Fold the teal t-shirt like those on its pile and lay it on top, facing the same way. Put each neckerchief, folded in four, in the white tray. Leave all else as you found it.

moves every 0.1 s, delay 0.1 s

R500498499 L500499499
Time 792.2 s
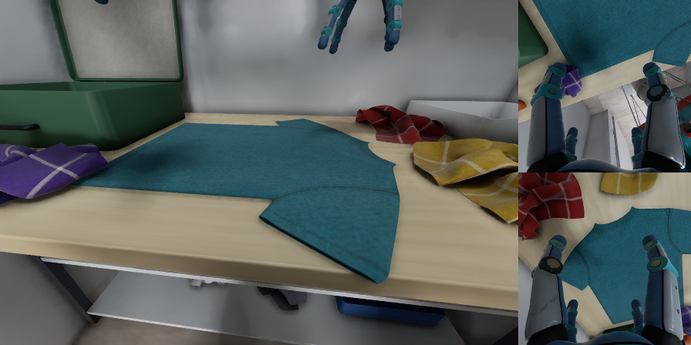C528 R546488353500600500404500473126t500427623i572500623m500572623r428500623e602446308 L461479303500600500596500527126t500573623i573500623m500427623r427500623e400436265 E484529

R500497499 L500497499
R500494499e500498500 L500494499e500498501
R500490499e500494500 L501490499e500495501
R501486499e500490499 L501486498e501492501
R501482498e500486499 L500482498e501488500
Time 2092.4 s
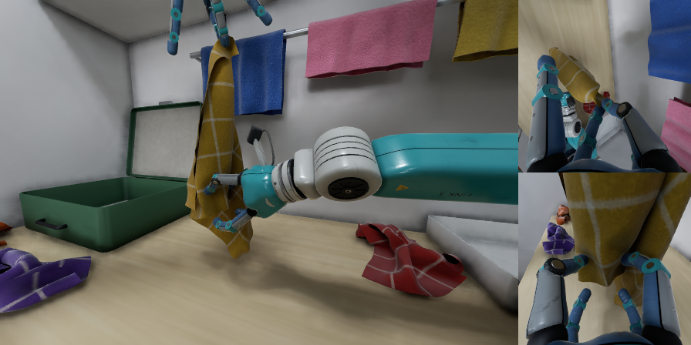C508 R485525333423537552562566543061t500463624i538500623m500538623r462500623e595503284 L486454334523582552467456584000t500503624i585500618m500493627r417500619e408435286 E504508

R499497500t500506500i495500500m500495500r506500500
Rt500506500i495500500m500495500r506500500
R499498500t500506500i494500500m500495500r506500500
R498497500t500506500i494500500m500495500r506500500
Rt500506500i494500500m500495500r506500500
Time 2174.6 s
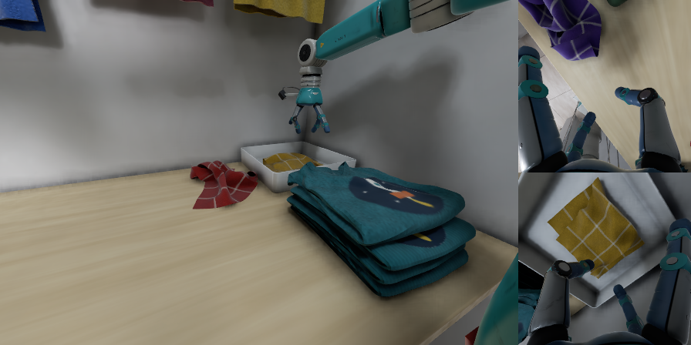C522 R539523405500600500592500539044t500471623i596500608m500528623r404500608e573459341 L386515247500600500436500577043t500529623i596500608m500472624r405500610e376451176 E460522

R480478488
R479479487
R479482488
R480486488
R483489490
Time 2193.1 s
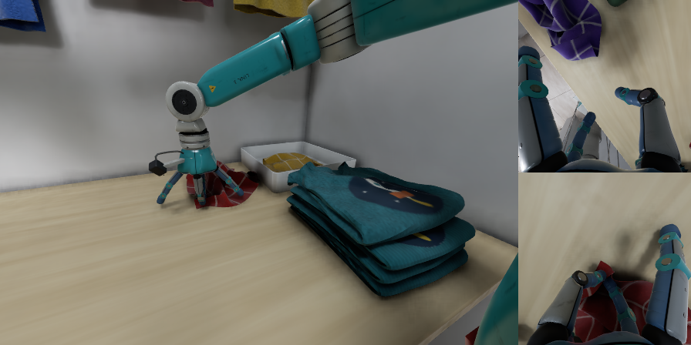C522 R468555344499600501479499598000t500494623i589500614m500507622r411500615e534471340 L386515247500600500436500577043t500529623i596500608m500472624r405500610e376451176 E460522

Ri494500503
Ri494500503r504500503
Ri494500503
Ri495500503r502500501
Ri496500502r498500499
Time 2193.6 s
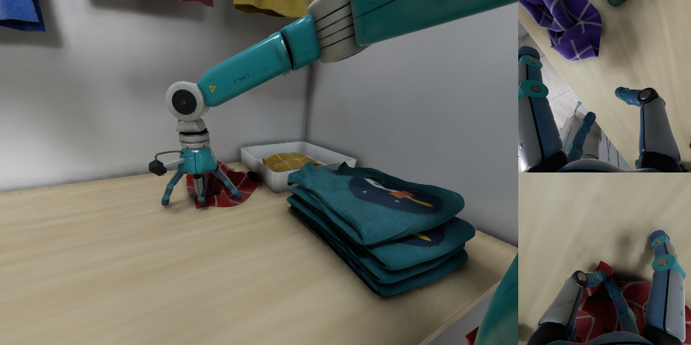C522 R468555344499600501479499598000t500494623i580500619m500507622r417500619e534471340 L386515247500600500436500577043t500529623i596500608m500472624r405500610e376451176 E460522

hold
Ri498500501
hold
hold
hold
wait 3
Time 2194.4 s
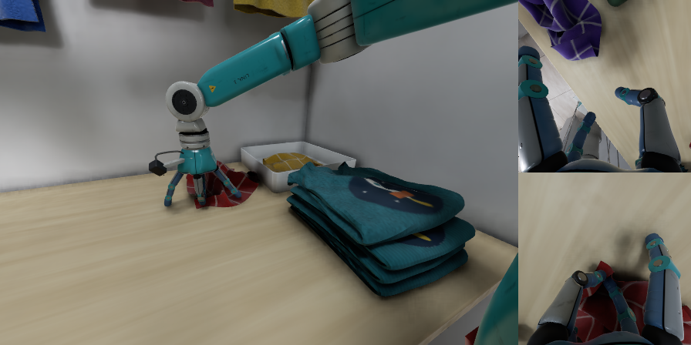C522 R468555344499600501479499598000t500494623i575500622m500507622r416500618e534471340 L386515247500600500436500577043t500529623i596500608m500472624r405500610e376451176 E460522

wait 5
R501497500500501500500e499496500
R501489500500502499500e500491500 Le501497500
R500479499500503499500e503489500
R500471498499503500500e504484501
R500469497499505500500
R499466497499507501500
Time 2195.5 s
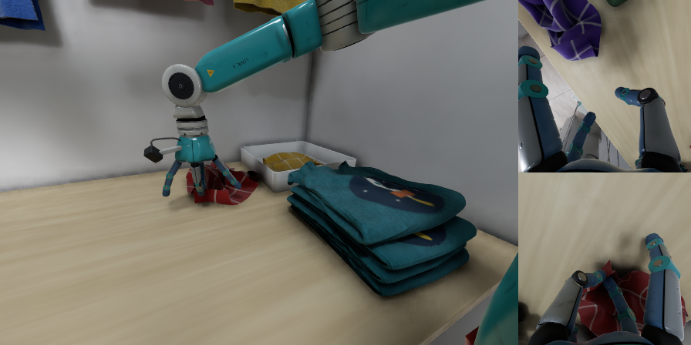C522 R468547344500600501483499599000t500494623i575500622m500506622r416500618e535466340 L386515247500600500436500577043t500529623i596500608m500472624r405500610e377450176 E460522

R499467495499511502500
R498467494499514503500
R497469492500515503500
R497469490500516503500
R496470488499516503500
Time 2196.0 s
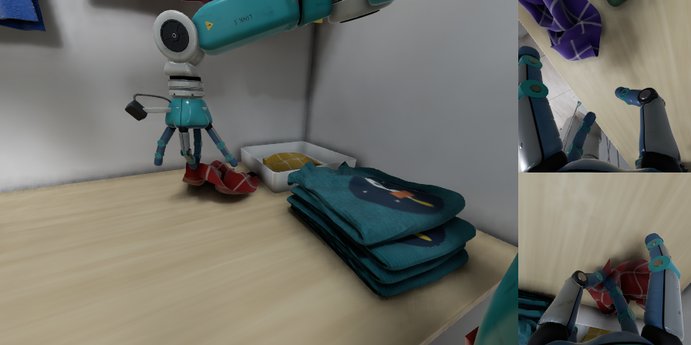C522 R466530342496600500505500600000t500494623i575500622m500506622r416500618e539457340 L386515247500600500436500577043t500529623i596500608m500472624r405500610e377450176 E460522

R496471487499516504500
R495472485500516504500
R494473483500516503500e499481494
R494476483500515503500
R495479484500513503500
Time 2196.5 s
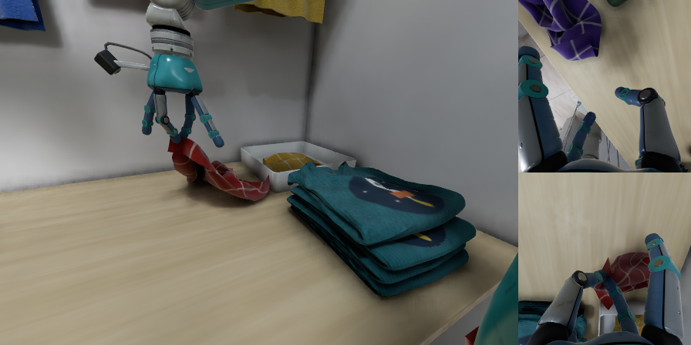C522 R463515334490599502535502594000t500494623i575500622m500506622r416500618e540447337 L386515247500600500436500577043t500529623i596500608m500472624r405500610e377450176 E460522

R497484488499510502500
R497489491499507501500
R498494495
R500497498500501500500
R501498499
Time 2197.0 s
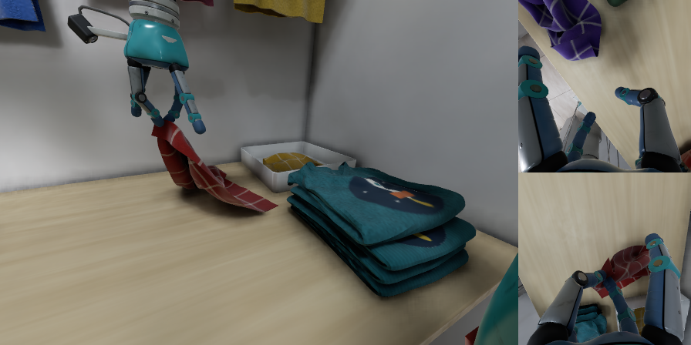C522 R461508329487599503550504587000t500494623i575500622m500506622r416500618e539443336 L386515247500600500436500577043t500529623i596500608m500472624r405500610e377450176 E460522

hold
hold
hold
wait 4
R499499496501497500500
R496499492501494500500
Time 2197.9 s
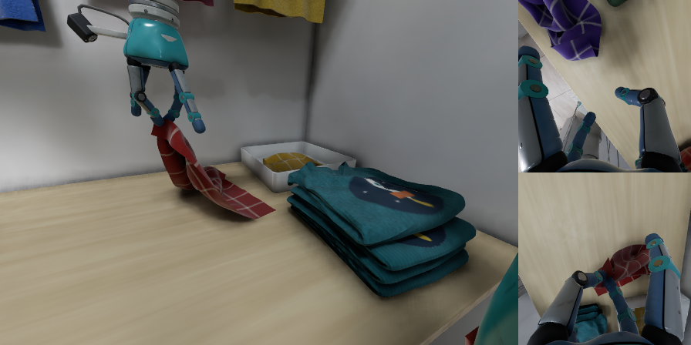C522 R461508329487599503550504587000t500494623i575500622m500506622r416500618e539442335 L386515247500600500436500577043t500529623i596500608m500472624r405500610e377450176 E460522

R493500488501491499500
R492502485501489498500
R491504482501486498500
R490505481501485498500
R490506481501484497500
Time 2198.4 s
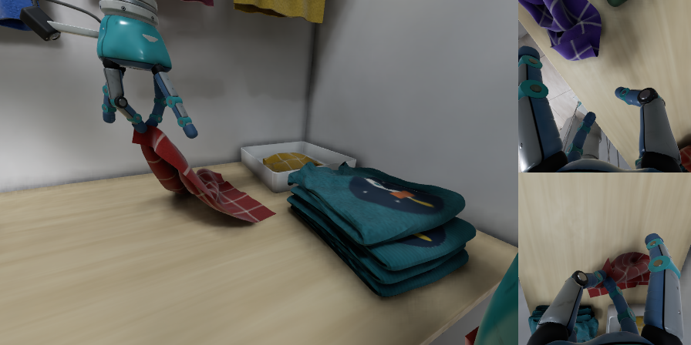C522 R457510321489599502530501595000t500494623i575500622m500506622r416500618e534443334 L386515247500600500436500577043t500529623i596500608m500472624r405500610e377450176 E460522

R490507480501484497500
R490508480501484498500
R490509480501484498500
R490510480500485498500
R490511480500485498500e481505491
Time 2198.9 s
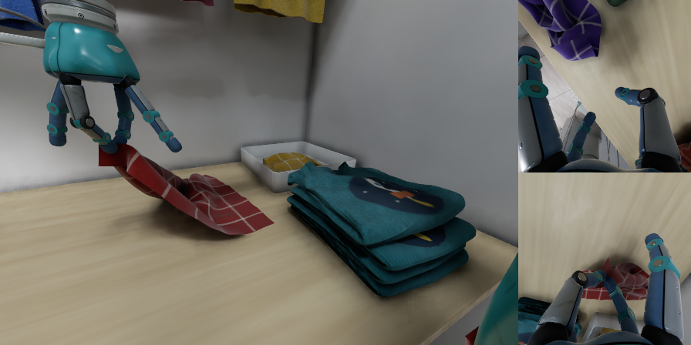C522 R451515310494600501500499600000t500494623i575500622m500506622r416500618e524447331 L386515247500600500436500577043t500529623i596500608m500472624r405500610e377450176 E460522

R491513481501485498500
R491514480501484498500
R491518480500485498500
R490520480500485499500
R490521480500485499500
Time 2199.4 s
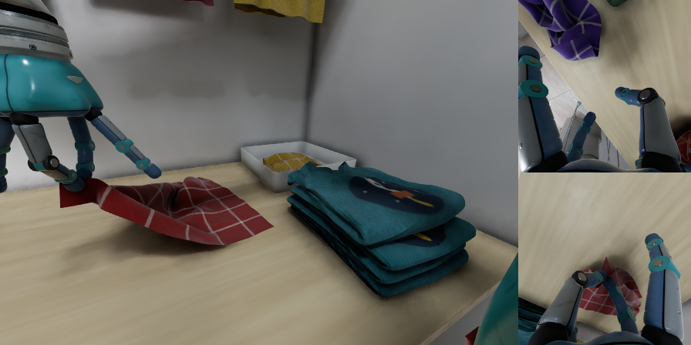C522 R445524300498600500471499596000t500494623i575500622m500506622r416500618e513451326 L386515247500600500436500577043t500529623i596500608m500472624r405500610e377450176 E460522

R491522480500485499500
R492522481500485499500
R492523482500485499500
R492523483500486499500
R492522484500488500500
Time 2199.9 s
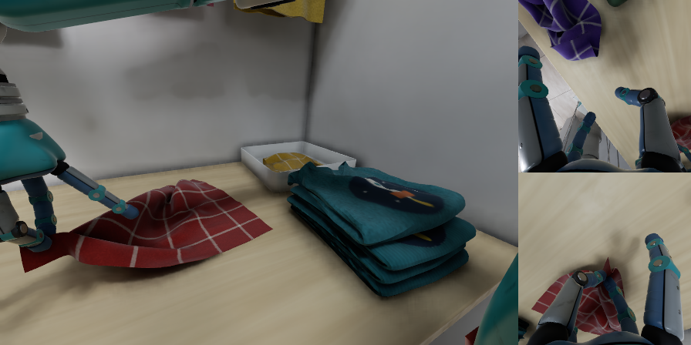C522 R440537289500600500445500583000t500494623i575500622m500506622r416500618e504461320 L386515247500600500436500577043t500529623i596500608m500472624r405500610e377450176 E460522

R493523484500488500500
R493523484500488500500
R493520484500490501500
R493516486500493501500
R494513489500495500500
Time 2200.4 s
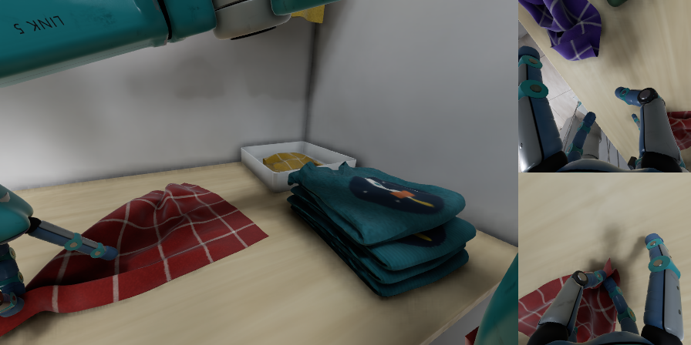C522 R436549281500600500429500570000t500494622i575500622m500506622r416500618e497470314 L386515247500600500436500577043t500529623i596500608m500472624r405500610e377450176 E460522

R496508491500497500500
R498503495
R500500498
hold
hold
E502501
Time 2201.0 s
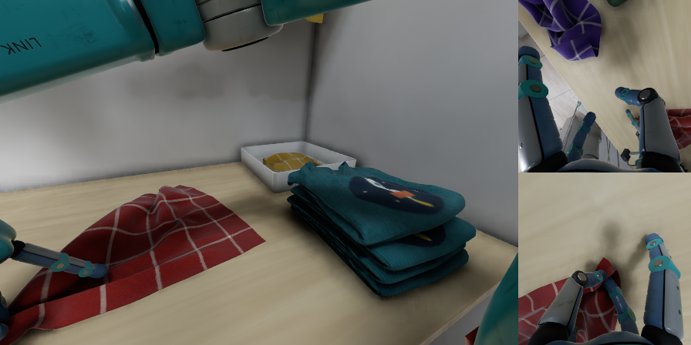C522 R434553278500600500426500567000t500494622i575500622m500506622r416500618e494473310 L386515247500600500436500577043t500529623i596500608m500472624r405500610e377450176 E460522

E519507
E548516
E580527
E602535
E606537
E590531
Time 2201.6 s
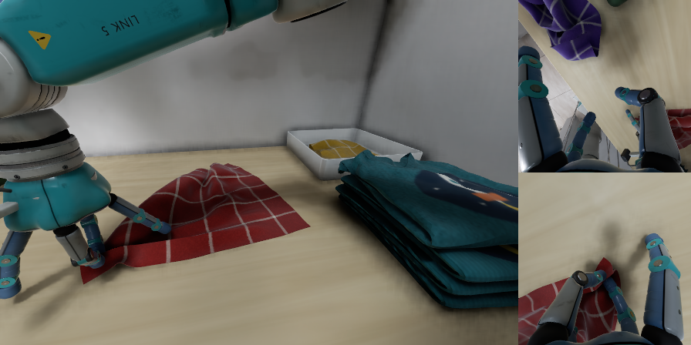C527 R452551295500600500448500586000t500494622i575500622m500506622r416500618e518471309 L397513279500600500461500592043t500529623i596500608m500472624r405500610e367448213 E476528

E559520
hold
hold
hold
hold
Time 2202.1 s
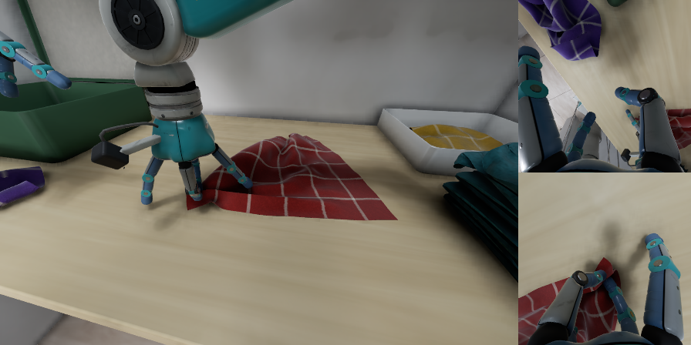C534 R476548308500600500478500598000t500494622i575500622m500506622r416500618e543468300 L418510310500600500492500600043t500529623i596500608m500472624r405500610e370446257 E495534

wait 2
R500500499
R500501498t500520485i505500498m500471477r497500498
R500502497t500505495i513500493m500490493
R500501497t500496500i515500491m500503500r492500494
R500500498t500485501m500515501
